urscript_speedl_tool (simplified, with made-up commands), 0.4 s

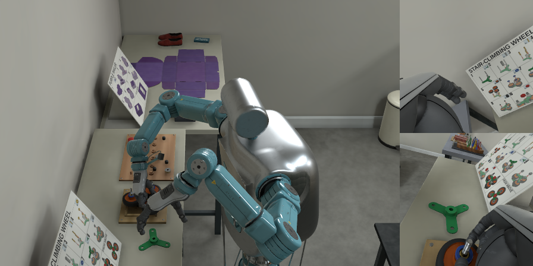R -183 1387 1492, 40 91 -11, -39 6 -92, 11, tips 17 28 107, 18 63 108, 7 45 66. L -95 1015 1016, 0 100 0, 96 0 29, 96, tips 15 12 123, 21 -106 124, 4 -106 125. Base. Camera 1437, 0 58 82, 100 0 0

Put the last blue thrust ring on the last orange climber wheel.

right: speedl(in_tool([0.017, -0.003, -0.037, 0.00, 0.00, 0.00]), a=5)
right: rq_move(210)
right: set_thumb([-0.003, -0.014, 0.000])
right: set_index([-0.003, 0.019, 0.000])
right: set_middle([0.000, -0.002, 0.005])
left: speedl(in_tool([0.000, 0.000, 0.000, 0.00, 0.00, 0.00]), a=5)
left: rq_move(0)
left: set_thumb([0.000, 0.000, 0.000])
left: set_index([0.000, 0.000, 0.000])
left: set_middle([0.000, 0.000, 0.000])
set_base([0.000, 0.000, 0.000])
